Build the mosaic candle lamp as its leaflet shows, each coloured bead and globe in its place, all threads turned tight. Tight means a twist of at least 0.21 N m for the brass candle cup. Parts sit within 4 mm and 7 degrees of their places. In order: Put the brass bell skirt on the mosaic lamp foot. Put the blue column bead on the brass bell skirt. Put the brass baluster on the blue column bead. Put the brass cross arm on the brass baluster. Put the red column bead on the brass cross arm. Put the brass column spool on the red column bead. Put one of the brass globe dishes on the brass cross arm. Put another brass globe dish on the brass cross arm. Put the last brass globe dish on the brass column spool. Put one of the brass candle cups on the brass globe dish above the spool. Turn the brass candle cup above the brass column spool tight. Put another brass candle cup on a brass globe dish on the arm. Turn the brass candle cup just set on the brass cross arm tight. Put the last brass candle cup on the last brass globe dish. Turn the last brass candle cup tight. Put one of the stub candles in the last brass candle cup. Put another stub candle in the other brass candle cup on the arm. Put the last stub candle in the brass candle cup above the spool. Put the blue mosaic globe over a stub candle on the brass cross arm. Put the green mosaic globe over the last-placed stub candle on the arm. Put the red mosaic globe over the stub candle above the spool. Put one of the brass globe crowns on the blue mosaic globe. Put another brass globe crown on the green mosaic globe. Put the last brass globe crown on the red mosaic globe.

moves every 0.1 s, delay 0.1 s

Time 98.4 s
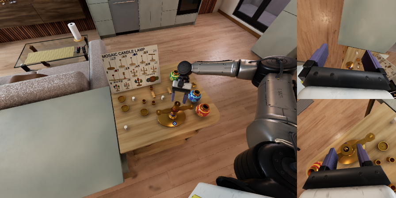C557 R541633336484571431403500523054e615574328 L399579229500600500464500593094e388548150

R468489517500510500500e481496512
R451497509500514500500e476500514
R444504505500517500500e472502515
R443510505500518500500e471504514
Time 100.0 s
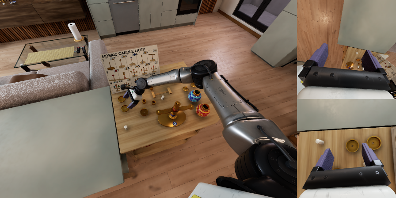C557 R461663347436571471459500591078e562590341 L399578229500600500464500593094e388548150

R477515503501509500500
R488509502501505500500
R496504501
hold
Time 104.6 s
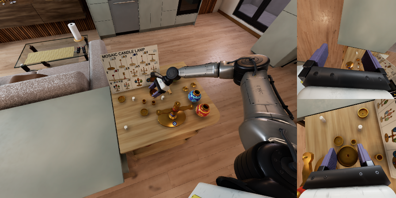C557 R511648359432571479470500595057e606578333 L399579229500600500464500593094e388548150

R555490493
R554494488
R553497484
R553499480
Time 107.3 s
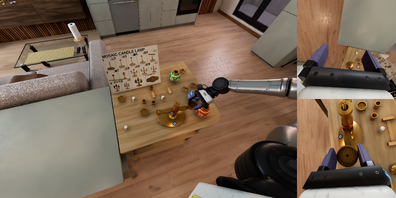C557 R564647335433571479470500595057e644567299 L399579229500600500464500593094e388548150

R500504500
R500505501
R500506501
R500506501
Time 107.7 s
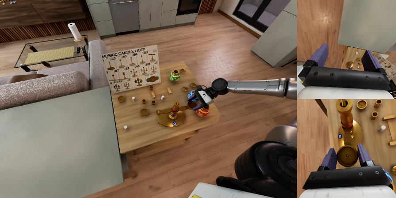C557 R564649335432571479470500595057e643568300 L399579229500600500464500593094e388548150

R500505501
R500503501
hold
hold
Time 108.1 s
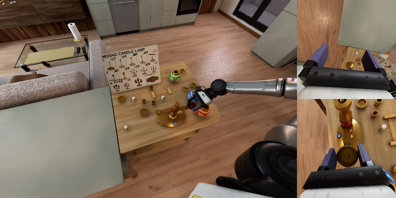C557 R564651336432571479470500595057e642568301 L399579229500600500464500593094e388548150

hold
hold
R500500500500500500521
hold
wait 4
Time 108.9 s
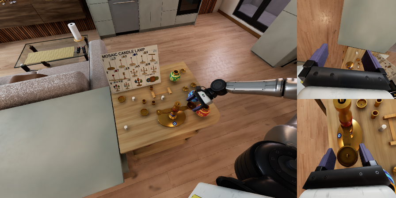C557 R564651336432571479470500595075e642568301 L399579229500600500464500593094e388548150

hold
hold
R502496500
R505489501
R501483505500498500500
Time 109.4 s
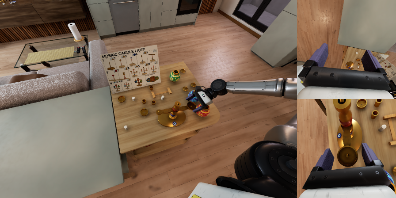C557 R564649336432571479470500595078e643568300 L399579229500600500464500593094e388548150

R492479512500493500500
R477483519500488500500
R463491523500484500500
R455498525500482500500
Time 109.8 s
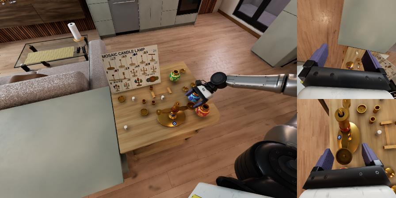C557 R559642341436571471458500591078e637569308 L399579229500600500464500593094e388548150

R453500525500482500500
R452503522500483500500
R451507517500485500500
R450512510500487500500
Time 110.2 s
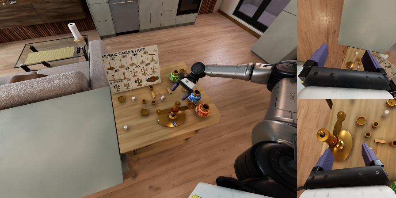C557 R538643351446571454436500577078e617576327 L399579229500600500464500593094e388548150

R450518501500491500500e452511528
R452523493501494500500
R454525488501497500500
R456528484
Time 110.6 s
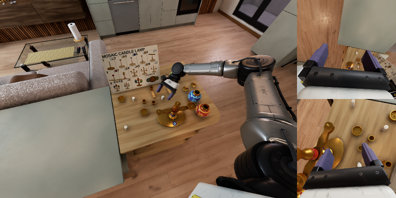C557 R520649351452570448427500568078e602579335 L399578229500600500464500593094e388548150

R457529482
R458529482
R459527482e464516506
R465523485e468513504
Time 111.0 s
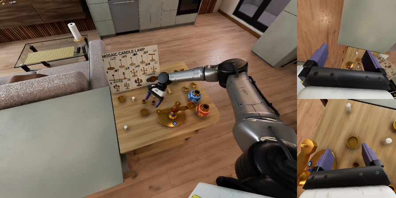C557 R499663343452571448426500568078e583589339 L399578229500600500464500593094e388548150

R475516489e477510502
R487509494
R496503498
hold
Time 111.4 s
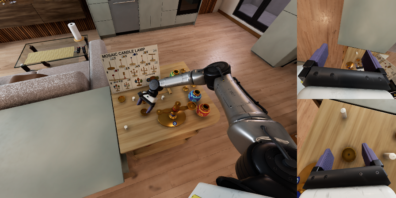C557 R490669339452571448426500568078e576592340 L399578229500600500464500593094e388548150

R500500500
hold
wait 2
R500508500
R500516499
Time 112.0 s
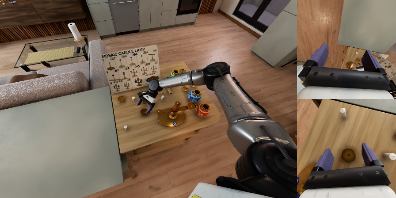C557 R489669339452571448427500568078e576592340 L399578229500600500464500593094e388548150

R500524498
R500527499
R500524499
R500517499
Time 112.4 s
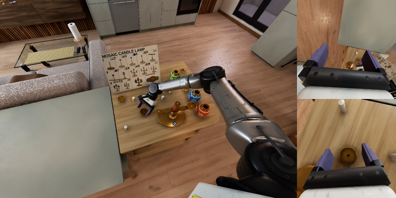C557 R489678339452571448427500568078e573598339 L399578229500600500464500593094e388548150

R501509501
hold
R500500500
R500500500500500500460
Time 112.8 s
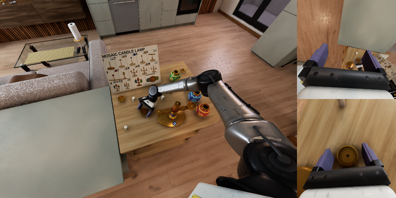C557 R489683338452571448427500568078e572601338 L399578229500600500464500593094e388548150

R500500500500500500460
R500500500500500500460
hold
hold
R500500500500500500460
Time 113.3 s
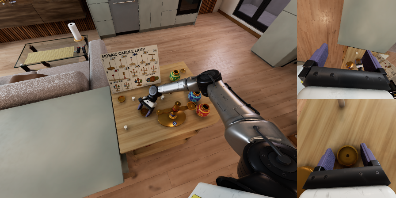C557 R490683338452571448427500568062e572601338 L399578229500600500464500593094e388548150

R500500500500500500460
R500500500500500500490
R500500500500500500490
R500500500500500500490
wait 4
R500491500
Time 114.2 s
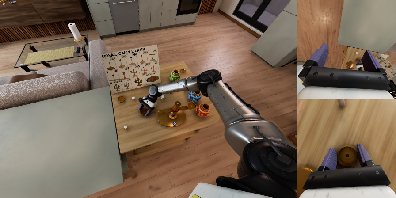C557 R489683338452571448427500568057e572601338 L399578229500600500464500593094e388548150

R500481500500499500500e505486504
R504467500500498500500e511476506
R509456500500497500500e518471506
R516451498500495500500e525469504
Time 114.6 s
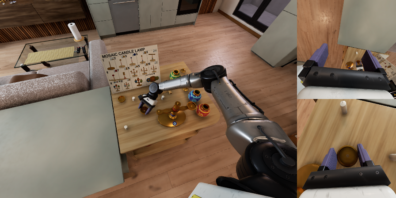C557 R491673338453571447425500567057e575595339 L399578229500600500464500593094e388548150

R523451495500492500500
R530453494499490500500
R535456493499490500500
R541467492499490500500
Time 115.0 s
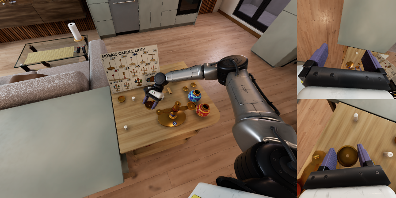C557 R501652336459571442418500558057e587583340 L399578229500600500464500593094e388548150

R544479492499490500500
R536490493499492500500
R524496496500495500500
R511499498
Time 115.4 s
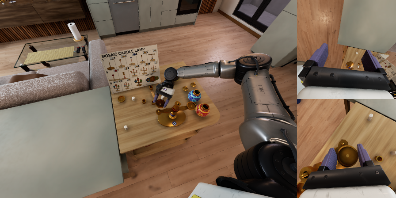C557 R518644333467571438412500547057e603577335 L399578229500600500464500593094e388548150

hold
hold
hold
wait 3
R497500494
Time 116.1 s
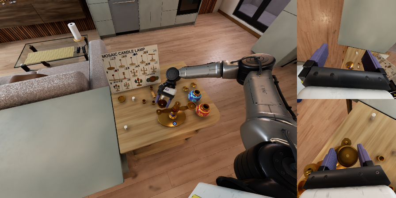C557 R519644333467571437411500547057e603577335 L399578229500600500464500593094e388548150

R494500486e496497502
R491500480
R489500479
R492502484500500499500
